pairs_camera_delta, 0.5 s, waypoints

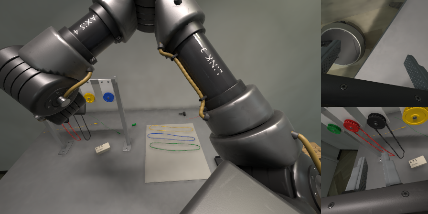R -323 7 446, -56 9 83, 83 1 56, 26. L -514 322 212, 0 80 60, -37 -55 75, 110. Base. Camera 640, 0 -80 -60

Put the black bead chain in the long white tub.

R: position x=-12 y=-11 z=+30 rotation rx=+24.4 ry=+5.4 rz=-7.1 | L: position x=+0 y=+0 z=+0
